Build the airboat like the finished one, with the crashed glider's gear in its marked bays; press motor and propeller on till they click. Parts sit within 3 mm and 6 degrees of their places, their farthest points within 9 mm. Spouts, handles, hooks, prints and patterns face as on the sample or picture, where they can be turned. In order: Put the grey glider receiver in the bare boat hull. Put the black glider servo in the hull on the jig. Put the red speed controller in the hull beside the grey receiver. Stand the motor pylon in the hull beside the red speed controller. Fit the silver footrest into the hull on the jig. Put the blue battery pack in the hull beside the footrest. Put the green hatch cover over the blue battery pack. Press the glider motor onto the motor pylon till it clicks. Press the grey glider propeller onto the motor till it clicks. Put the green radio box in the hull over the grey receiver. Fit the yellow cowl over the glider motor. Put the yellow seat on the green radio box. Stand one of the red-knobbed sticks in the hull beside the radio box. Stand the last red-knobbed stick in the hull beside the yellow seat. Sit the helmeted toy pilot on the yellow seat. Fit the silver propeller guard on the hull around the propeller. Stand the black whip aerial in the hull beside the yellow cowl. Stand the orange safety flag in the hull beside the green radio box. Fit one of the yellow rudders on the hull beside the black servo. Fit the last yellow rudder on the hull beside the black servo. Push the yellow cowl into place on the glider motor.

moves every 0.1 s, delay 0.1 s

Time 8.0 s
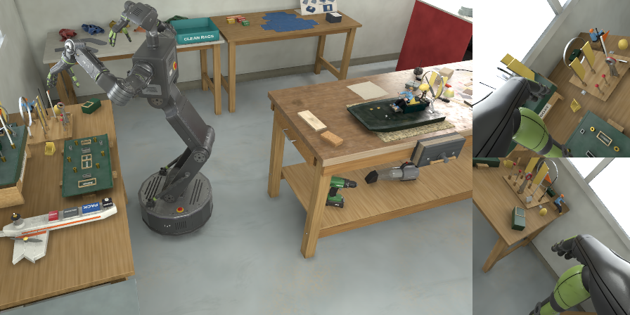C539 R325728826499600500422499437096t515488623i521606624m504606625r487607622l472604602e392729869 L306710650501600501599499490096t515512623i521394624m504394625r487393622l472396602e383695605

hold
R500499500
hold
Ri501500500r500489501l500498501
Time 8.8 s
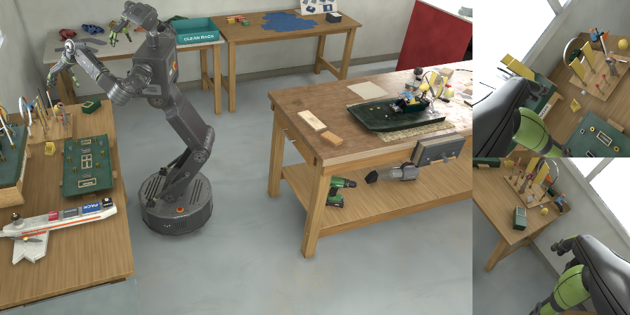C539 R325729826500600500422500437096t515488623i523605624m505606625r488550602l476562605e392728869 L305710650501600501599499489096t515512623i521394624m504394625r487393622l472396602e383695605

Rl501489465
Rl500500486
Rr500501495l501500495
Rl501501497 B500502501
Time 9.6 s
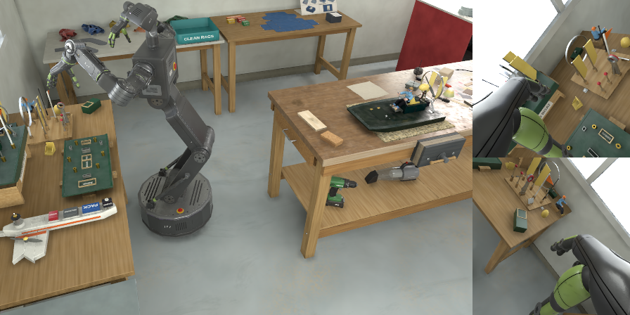C539 R324729822500600499423500436096t515488623i523606624m506606625r490540566l479539560e391729867 L307709646501600500600499491096t515512623i521394624m504394625r487393622l472396602e384695602

B496532520
B495538524
B495543527
B494547530
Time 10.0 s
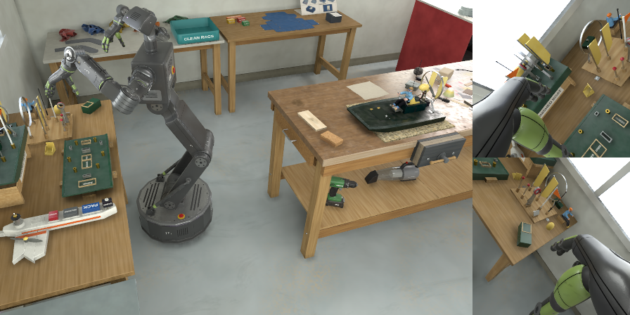C539 R319729802500600500427500431096t515488623i523606624m506606625r490540566l479539560e383728853 L313709625501600501600499497096t515512623i521394624m504394625r487393622l472396602e392696588

B493551532
B493555535
B492559537
B492562539
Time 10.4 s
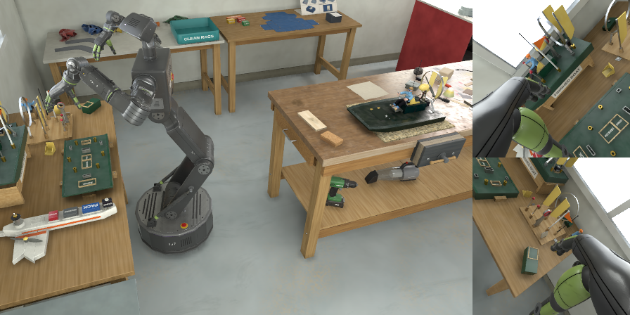C539 R313729771500600500435500424096t515488623i523606624m506606625r490540566l479539560e373729829 L325709595501600501600499507096t515512623i521394624m504394625r487393622l472396602e407695567

B491564540
B491565541
B491566542
B491567542
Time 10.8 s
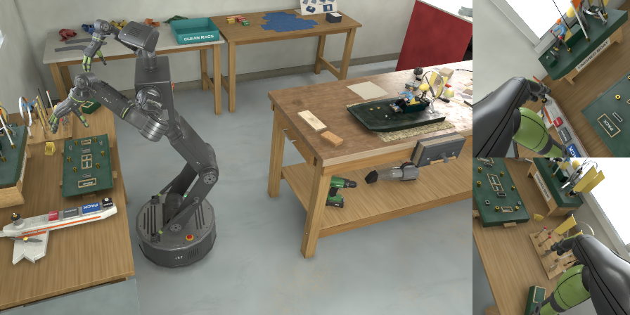C539 R311729732500600500444500417096t515488623i523606624m506606625r490540566l479539560e364728798 L344710558501600501598499519096t515512623i521394624m504394625r487393622l472396602e429695541

B491566542
B491565541
B491563540
B492561538
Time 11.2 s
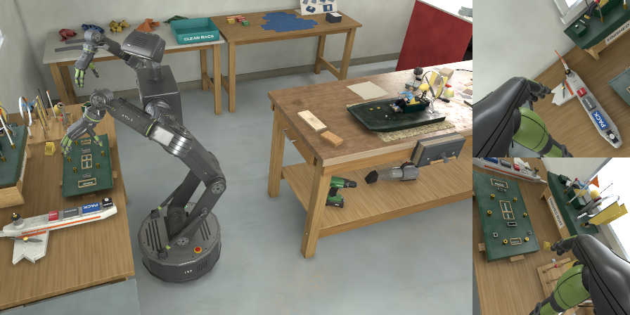C539 R314729692500600500455500411096t515488623i523606624m506606625r490540566l479539560e358728764 L368710524501600501595499531096t515512623i521394624m504394625r487393622l472396602e454696518

B492558537
B493555535
B493551532
B494546529
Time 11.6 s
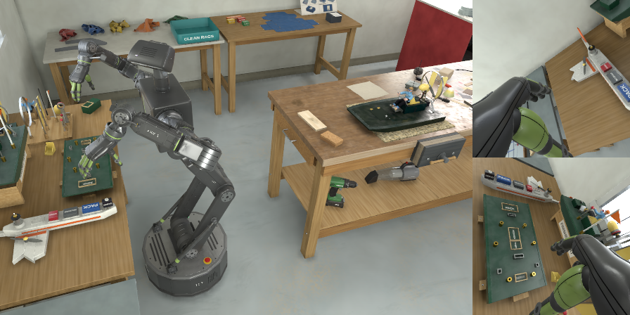C539 R321729658500600500465500406096t515488623i523606624m506606625r490540566l479539560e356728734 L393710497500600501591499541096t515512623i521394624m504394625r487393622l472396602e479696500

B495542526
B496536523
B496531519
B497524515
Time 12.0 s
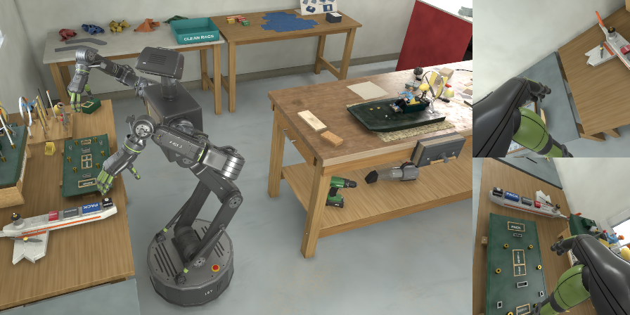C539 R327728635500600500472500404096t515488623i523606624m506606625r490540566l479539560e357729712 L411710480500600501588499548096t515512623i521394624m504394625r487393622l472396602e499695489

B498518511
B499512508
hold
hold
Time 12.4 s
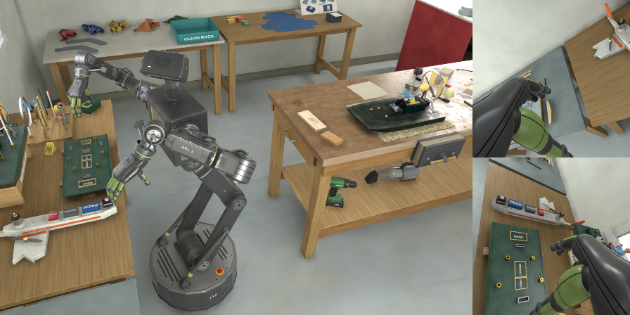C539 R331729626500600500475500403096t515488623i523606624m506606625r490540566l479539560e358729702 L420710474500600501586499551096t515512623i521394624m504394625r487393622l472396602e508695484

hold
hold
hold
hold
